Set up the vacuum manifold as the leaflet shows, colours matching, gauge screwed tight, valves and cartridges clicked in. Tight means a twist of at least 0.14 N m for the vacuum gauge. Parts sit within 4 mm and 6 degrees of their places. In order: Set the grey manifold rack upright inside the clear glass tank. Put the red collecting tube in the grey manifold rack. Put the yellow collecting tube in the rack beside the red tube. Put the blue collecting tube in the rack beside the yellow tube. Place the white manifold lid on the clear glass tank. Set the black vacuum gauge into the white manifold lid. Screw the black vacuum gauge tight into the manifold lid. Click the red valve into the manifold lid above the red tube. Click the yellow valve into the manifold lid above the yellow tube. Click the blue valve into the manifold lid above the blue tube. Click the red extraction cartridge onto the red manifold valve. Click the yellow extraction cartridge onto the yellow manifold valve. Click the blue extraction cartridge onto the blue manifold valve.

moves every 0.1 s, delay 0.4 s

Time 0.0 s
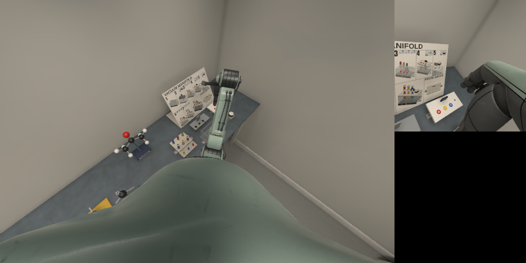C559 R525637399493599511520491597115t519487648i527625649m505626650r484626645e512644304

hold
B499500497
B495500490
B490500479
R501499498 B486500469
R502498497 B482501460
B478501452
R501500499 B475501447
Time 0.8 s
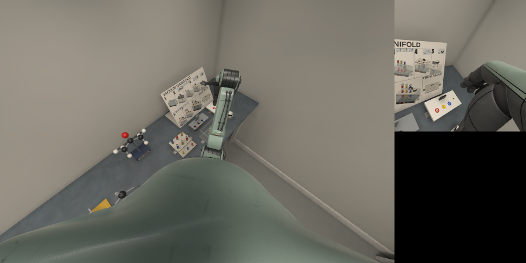C559 R525638399493599511520491598115t519487648i527625649m505626650r484626645e512644303

B473501442
B471502438
R501499499 B471502436
B471502438
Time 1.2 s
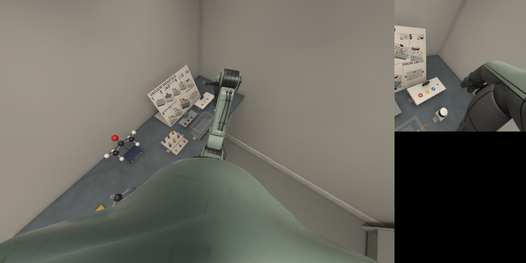C559 R525637399493599511520491598115t519487648i527625649m505626650r484626645e512644303

B472502441
B474502444
R498500500 B476501450
B479501457
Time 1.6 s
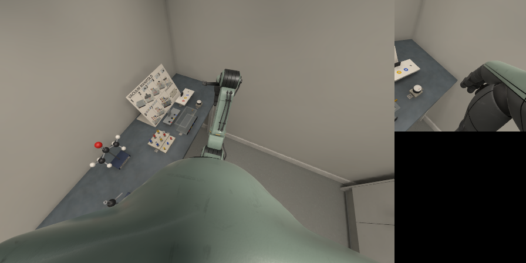C559 R526637399492599511520491597115t519487648i527625649m505626650r484626645e512644304

B483501464
R499500501 B488501472
R499501502 B492501482
R498501502 B497500492
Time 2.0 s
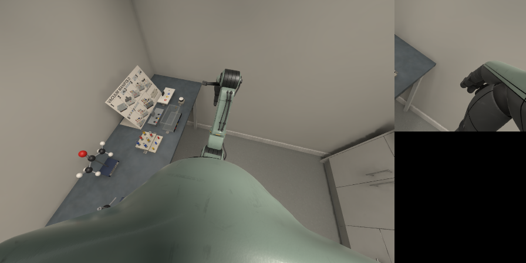C559 R525637399492599511520491597115t519487648i527625649m505626650r484626645e512644304

R498501502 B506500493
B518500485
B530500472
R503503504 B541499461
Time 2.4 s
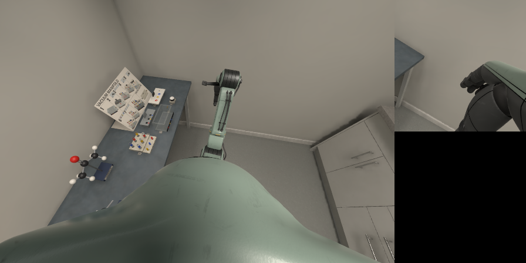C559 R525637399492599511520491597115t519487648i527625649m505626650r484626645e512644304

B549498454
B552498452
B551498455
B547498458
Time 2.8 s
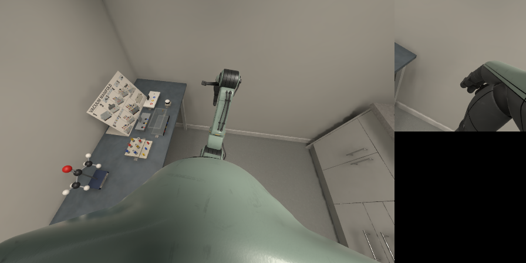C559 R525637400493599511520490597115t519487648i527625649m505626650r484626645e513644304

B539499465
B528499475
B516499485
R498497496 B506500498
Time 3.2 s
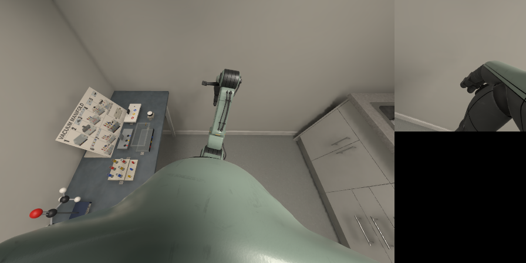C559 R525638399493599511520491598115t519487648i527625649m505626650r484626645e512644303

B505500514
B511500528
R498501503 B518500538
R498504507 B523501547
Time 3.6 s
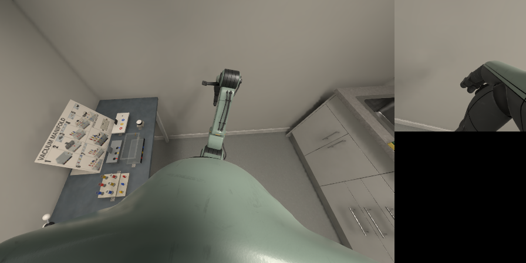C559 R525638399492599511520491598115t519487648i527625649m505626650r484626645e512644303

B527501554
B529501557
B529501558
R499499498 B527501558
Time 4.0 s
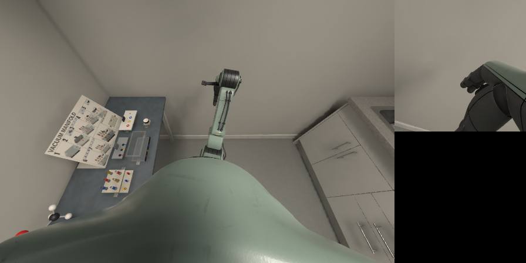C559 R525637400492599511520491597115t519487648i527625649m505626650r484626645e512644304

B525501553
B522501545
B517501534
B511500522
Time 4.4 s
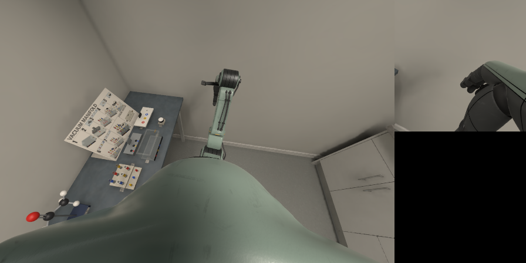C559 R525637400493599511520491597115t519487648i527625649m505626650r484626645e512644304

R501498497 B504500509
R502498497
hold
hold
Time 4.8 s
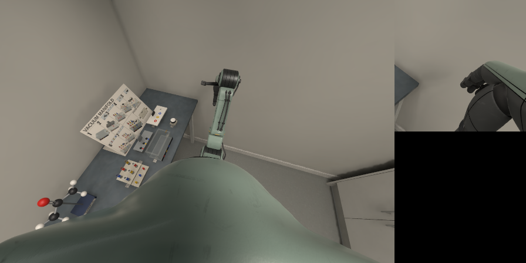C559 R525638399493599511520491598115t519487648i527625649m505626650r484626645e512644303

hold
hold
R500500500
hold
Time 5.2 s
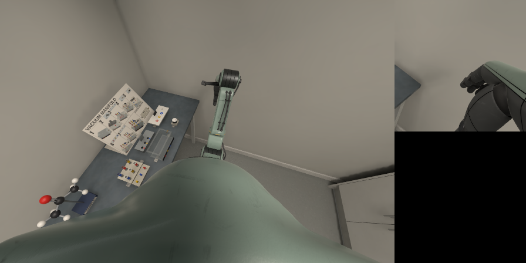C559 R525637399493599511520491597115t519487648i527625649m505626650r484626645e512644304

hold
hold
hold
Ri499500500m500494500r500499500
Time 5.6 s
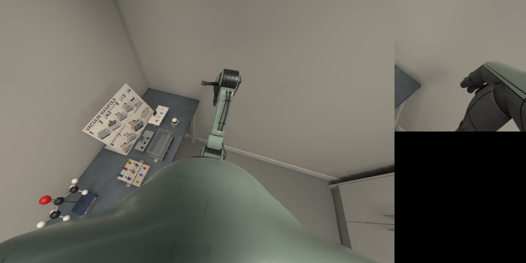C559 R525637399493599511520491597115t519487648i527625649m505626650r484626645e512644304

Ri497500500m500466495r500479501
Ri494500500m501437471r500444487
Ri494500499m502442450r502428452
Rm503468450r503453441
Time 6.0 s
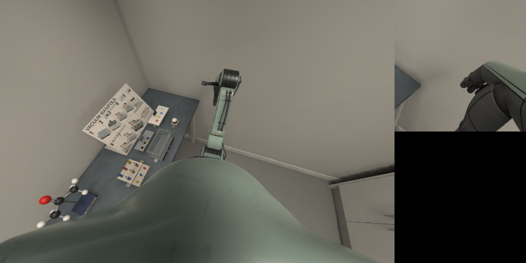C559 R525637399493599511520491597115t519487648i527625649m505624650r484626645e512644304

Rr502483457
Rm501498489
Rr500499492
R499500499t500501500i499500500r500500495
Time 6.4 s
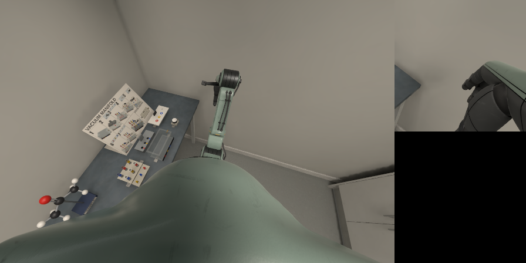C559 R525637399493599511520491597082t519487647i520621650m507555601r486550600e512644304

R489503496t500504501i499497500
R476508493500501501500t500507501i500494500
R463512489t500510501i500491500
R454514486500501502500t500511500i500491499
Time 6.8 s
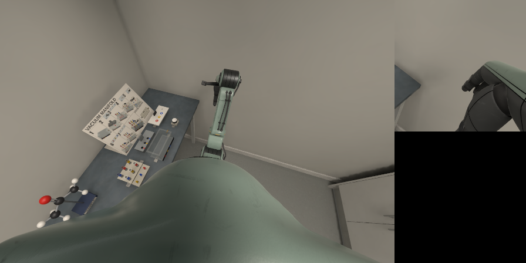C559 R525637399493599511520491597080t520487648i520620650m508553590r486548581e512644304

R449516484499501502500t500510500i500490500
R448517483499501502500t500510500i500490500
R448518484500501502500t500510500i500495500
R448519484500502503500t500504500i500497500
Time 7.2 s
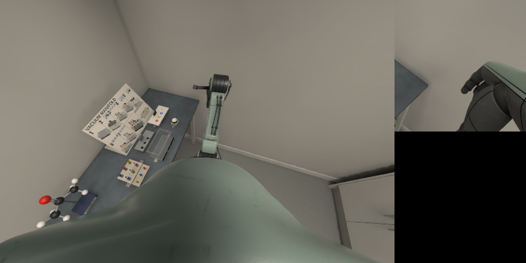C559 R510642395491599511522491597063t520499649i520609650m508553590r486548580e504649298

R448518483499502503500t500503500
R448518483499501502500i500497500
R448519484499501502500t500510500i501489500m500500497r500501498
R448519484500501503500t500502500i499500500m500499500r500501500
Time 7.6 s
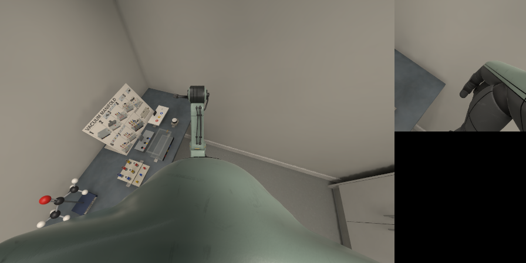C559 R487650388488599511525492597048t520510649i520600650m508553590r486548580e494655288

R448519484500501503500i500503500m500500501
R448519483499501503500r500500501
R448520484499501503500i500502500
R448520484500501502500
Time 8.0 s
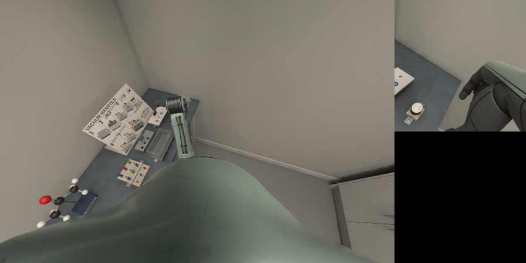C559 R464658381485598511527493596038t520516649i520594650m508553588r486549579e487658279

R448521484500501502500
R449521484500501503500
R450521484500501503500
R450521484500501503500
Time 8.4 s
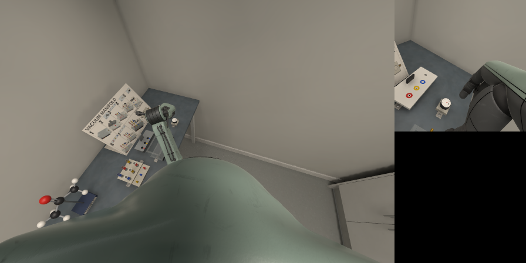C559 R440667373483598511529495596044t520513649i520599650m508553590r486549580e481659273

R452522484499501503500
R454522486500501502500
R460521488500501502500
R467521489500501502500
